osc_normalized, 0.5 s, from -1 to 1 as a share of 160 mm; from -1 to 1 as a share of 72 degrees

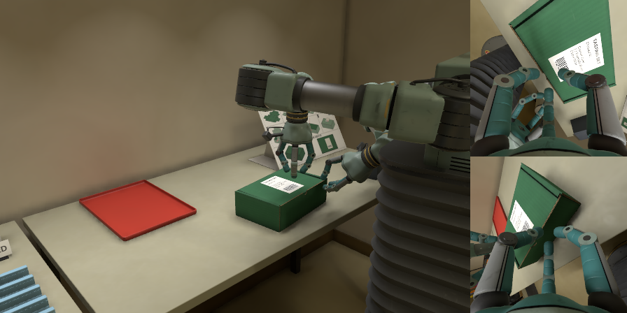R 411 -66 881, 77 1 -64, -64 5 -77, 21, tips 0 -18 147, 16 9 146, -15 9 146. L 476 21 933, 3 -1 -100, 100 -2 3, 35, tips 0 26 147, 22 -12 146, -22 -13 147. Base. Camera -100 970 1367, 61 -72 -33, -77 -64 -3

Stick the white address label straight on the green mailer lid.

[0.039, -0.589, 0.241, 0.107, 0.300, -0.046, 0.71, 0.000, 0.000, 0.000, 0.000, 0.000, 0.000, 0.000, 0.000, 0.000, -0.128, 0.647, 0.126, -0.041, -0.073, 0.090, 0.49, 0.000, 0.000, 0.000, 0.000, 0.000, 0.000, 0.000, 0.000, 0.000, 0.000, 0.000, 0.000]
